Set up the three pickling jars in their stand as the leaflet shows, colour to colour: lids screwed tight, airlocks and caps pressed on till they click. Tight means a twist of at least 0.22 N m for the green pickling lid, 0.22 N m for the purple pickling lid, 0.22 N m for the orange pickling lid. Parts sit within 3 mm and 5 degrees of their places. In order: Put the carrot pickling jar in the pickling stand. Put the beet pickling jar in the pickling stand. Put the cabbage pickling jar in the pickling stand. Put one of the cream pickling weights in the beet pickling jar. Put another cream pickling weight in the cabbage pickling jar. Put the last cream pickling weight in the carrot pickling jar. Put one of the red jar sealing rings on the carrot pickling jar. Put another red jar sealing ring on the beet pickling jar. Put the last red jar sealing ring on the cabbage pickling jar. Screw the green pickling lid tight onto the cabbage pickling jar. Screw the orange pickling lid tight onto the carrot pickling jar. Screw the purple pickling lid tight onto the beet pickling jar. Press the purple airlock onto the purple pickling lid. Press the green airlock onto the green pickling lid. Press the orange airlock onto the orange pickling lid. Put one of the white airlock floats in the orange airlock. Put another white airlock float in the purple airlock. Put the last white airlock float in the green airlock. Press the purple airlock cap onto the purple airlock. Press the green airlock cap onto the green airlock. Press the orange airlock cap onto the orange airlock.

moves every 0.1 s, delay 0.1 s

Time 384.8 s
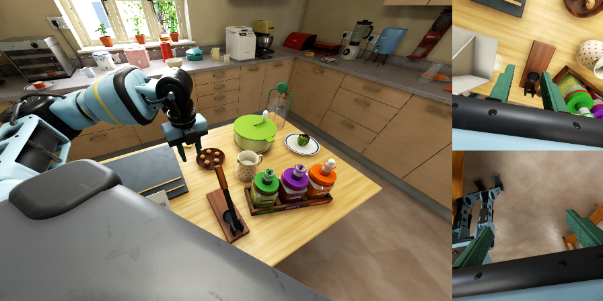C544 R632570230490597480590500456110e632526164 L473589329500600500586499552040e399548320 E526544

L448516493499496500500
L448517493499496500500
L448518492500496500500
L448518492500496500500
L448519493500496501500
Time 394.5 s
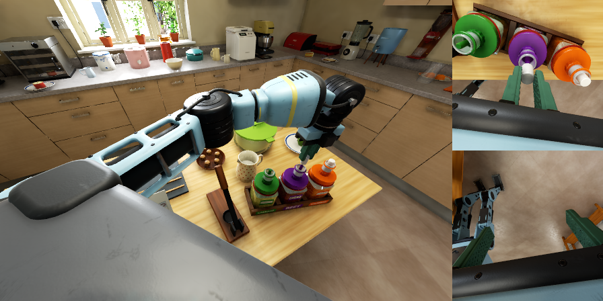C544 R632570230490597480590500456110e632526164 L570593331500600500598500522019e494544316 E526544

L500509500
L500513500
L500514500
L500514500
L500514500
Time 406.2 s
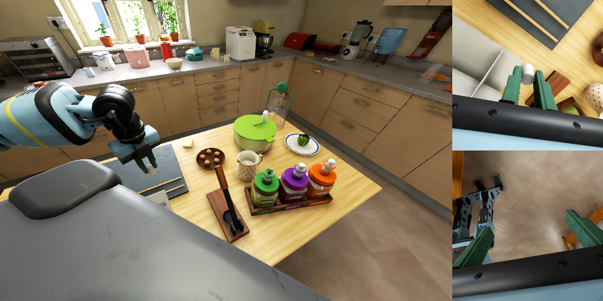C544 R632570230490597480590500456110e632526164 L446594323500600500568500574019e373546294 E526544

L552482502500505500500e543499547
L552483502500504500500e546495542
L552484502500504500500
L553486502500505500500
L553489502500505499500
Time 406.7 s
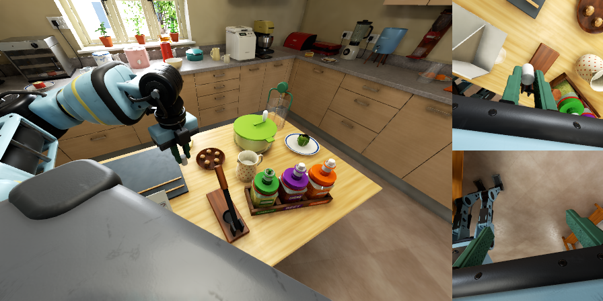C544 R632570230491597480590500456110e632526164 L474584324500600501574500568019e397545319 E526544

L554491502500505499500
L555495502500505500500e554494519
L555501502500505500500e552489514
L555504502500505499500e550487509
L554508502501505499500e550493505
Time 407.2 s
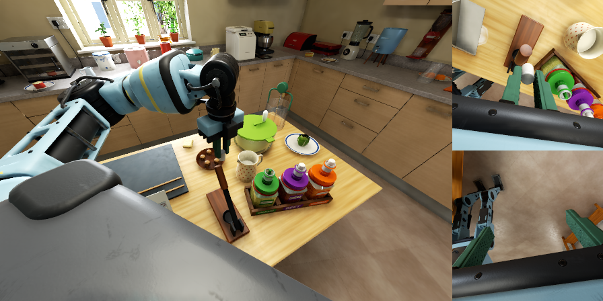C544 R632570230490597480590500456110e632526164 L503581325499600500580501561019e427542331 E526544

L553512503501504499500e549501502
L551516502500504499500e547506500
L548518502500505499500
L540517502501504499500
L531514502501503499500
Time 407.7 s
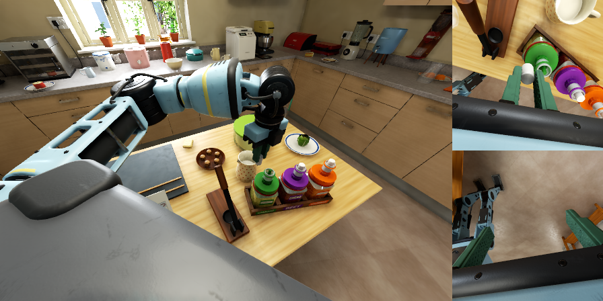C544 R632570230490597480590500456110e632526164 L531587325500600500585501553019e454542332 E526544

L520512502
L510509501500501500500
L503505501
hold
hold
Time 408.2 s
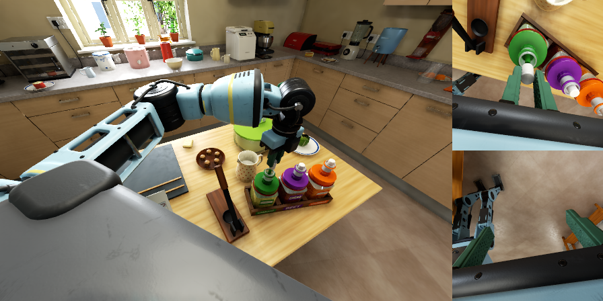C544 R632570230490597480590500456110e632526164 L541593326500600500586500551019e463545330 E526544

hold
L499504501
L499509502
L499513501
L500514500
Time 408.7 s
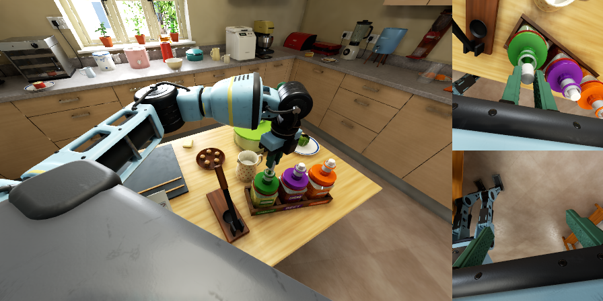C544 R632570230490597480590500456110e632526164 L541595326500600500586500551019e463546331 E526544

L500515500
L500514500
L499512500
L500510500
L500506500
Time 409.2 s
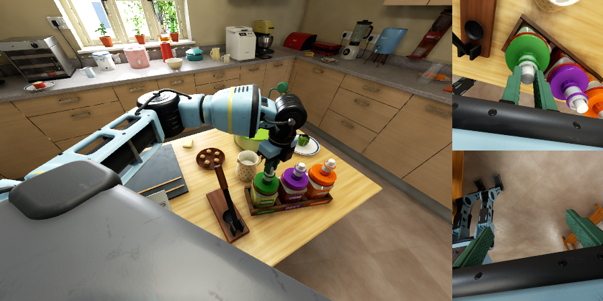C544 R632570230490597480590500456110e632526164 L541602326500600500586500551019e463549331 E526544

hold
L500500500
hold
L500500500500500500513
hold
hold
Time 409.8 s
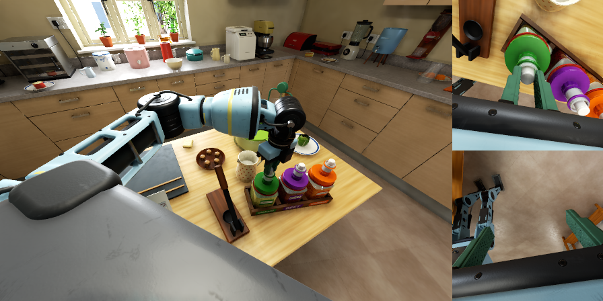C544 R632570230490597480590500456110e632526164 L541603326500600500586500551028e462550331 E526544

hold
L500499500
L500493500
L499486500500500500530
L494478500
L486474500
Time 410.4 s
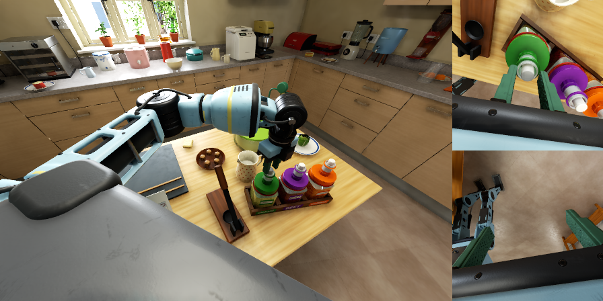C544 R632570230490597480590500456110e632526164 L541600326500600500586500551038e462549331 E526544

L472475500500499500500
L458479499
L450483499500498500500
L447485499
L445490500499499501500
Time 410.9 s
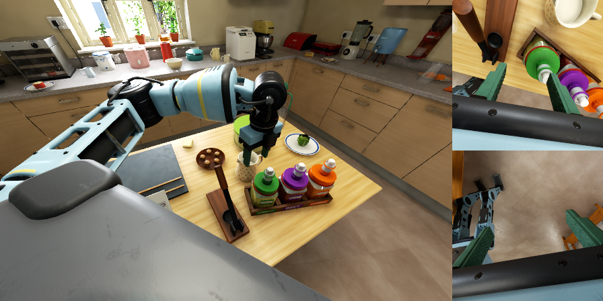C544 R632570230490597480590500456110e632526164 L524588326501600501585499552062e446543333 E526544

L446494499499499501500
L445498499499498500500e446498489
L444501499
L445504500500498501500
L445508499
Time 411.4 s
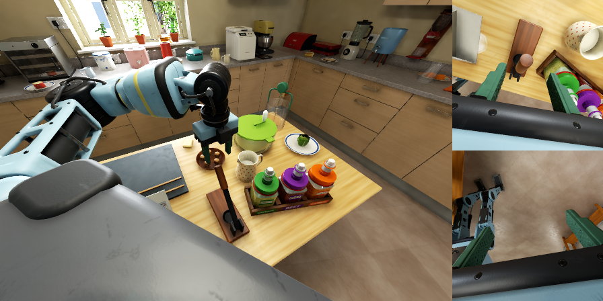C544 R632570230490597480590500456110e632526164 L494585327501600500584499555062e416543328 E526544

L446511499500499500500
L447513500499498500500
L448516500
L448518499500499501500
L449519499500498500500
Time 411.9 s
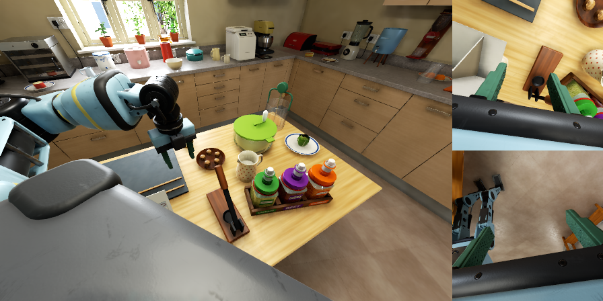C544 R632570230490597480590500456110e632526164 L465592327501600500582500557062e388546312 E526544

L449520500500498500500
L449521500
L449522500500498501500
L449522500e477495456
L450521499501498500500e481498456
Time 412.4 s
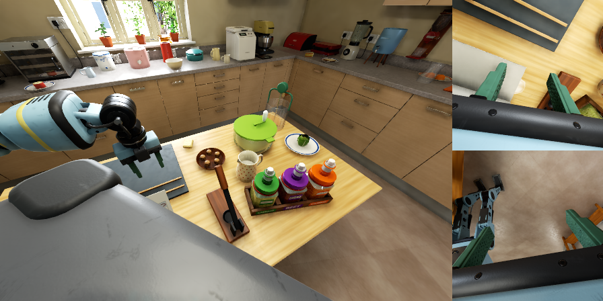C544 R632570230490597480590500456110e632526164 L437603327500600500580500559062e369546288 E526544

L450521499e486496460
L450521500500498500500e489493465
L449522500e492493469
L449522500500499500500e494495472
L449521499501498500500e496496476
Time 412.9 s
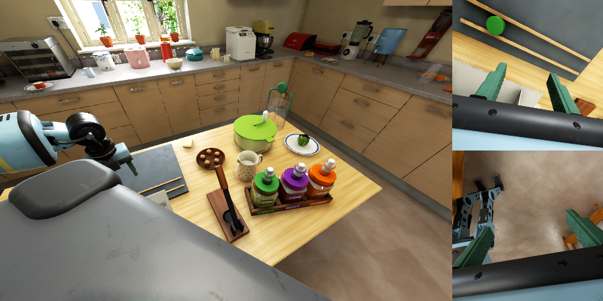C544 R632570230490597480590500456110e632526164 L410615327500600500579500562062e362543267 E526544

L449520500e497496481
L450522499500498501500e498498486
L450521499
L450521500
L450521500501498500500
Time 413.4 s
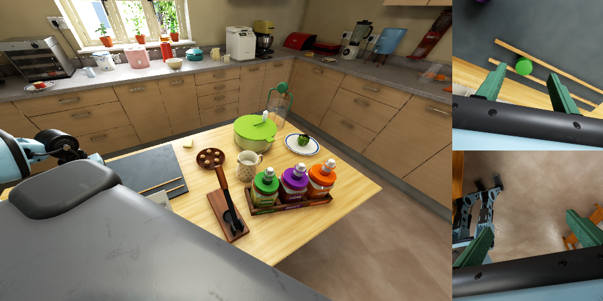C544 R632570230490597480590500456110e632526164 L382627327500600500577500564062e360541258 E526544

L451521500e500505500
L452520500e500507503
L459517500500499501500e501505506
L469513500e501504506
L479509499500499501500
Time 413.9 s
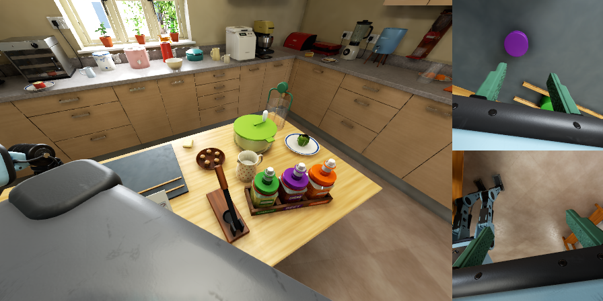C544 R632570230490598480590500456110e632526164 L357637327501600500575500566062e361543259 E526544

L487504501
L494503500
hold
hold
hold
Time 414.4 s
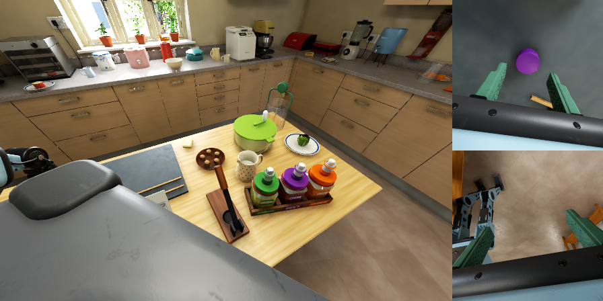C544 R632570229490597480590500456110e632526164 L350640327500600500575500566062e361544261 E526544

L499503500
L498508501
L497514502
L497517502
L499517501
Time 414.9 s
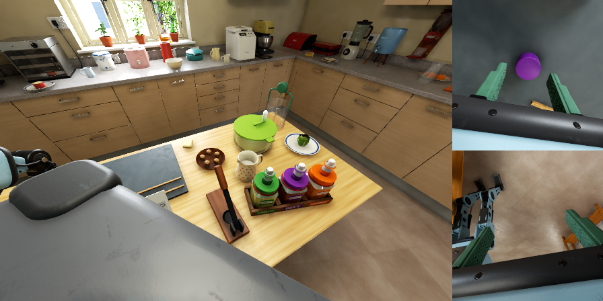C544 R632570229490597480590500456110e632526164 L349645327500600500575500566062e361545263 E526544

L500516501
L500512501
L499508500
hold
L500501500
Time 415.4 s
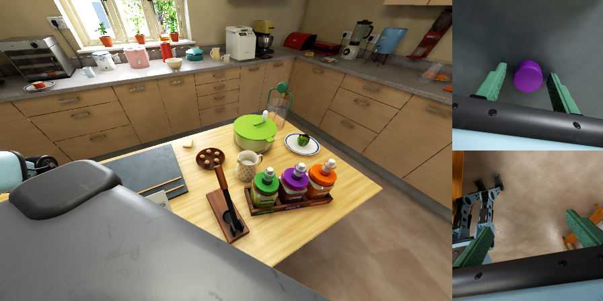C544 R632570229490597480590500456110e632526164 L349651327500600500575500566062e362547268 E526544

hold
L500500500500500500466
hold
hold
hold
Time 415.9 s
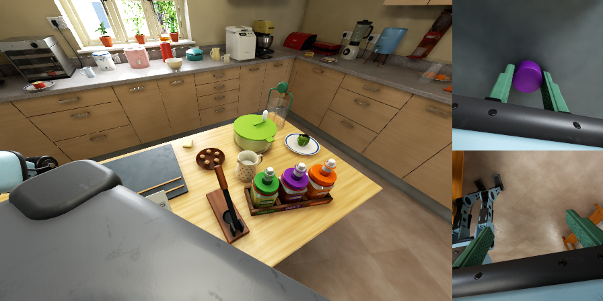C544 R632570229490597480590500456110e632526164 L349651328500600500575500566040e362547268 E526544

hold
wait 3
L501494500
L502487500
L508481500
L517479500500501500500e497495485
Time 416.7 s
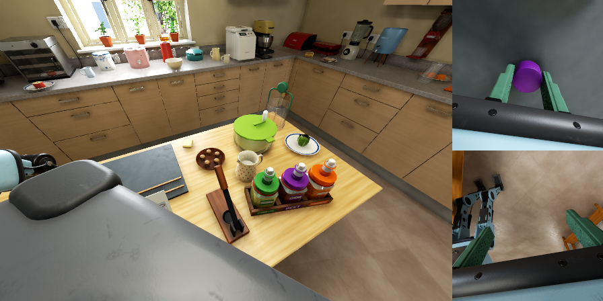C544 R632570229490597480590500456110e632526164 L349648327500600500575500566040e362546266 E526544

L531478501500502500500e497496485
L542478502500503500500
L547479501499504500500
L548478500499504499500
L549478501500504499500e500498498
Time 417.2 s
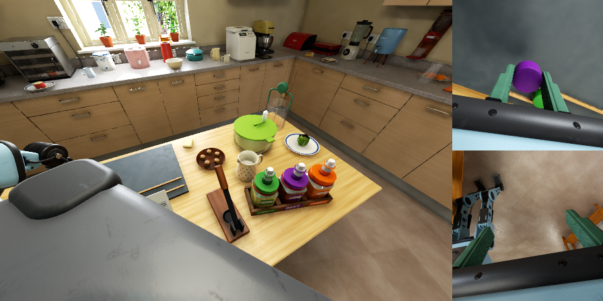C544 R632570230490597480590500456110e632526165 L369636328499600500578500562040e361543260 E526544

L549478502500504499500e500501501
L550478502499504500500e501502507
L550478501499504500500
L549478501500504499500
L549477502500504499500
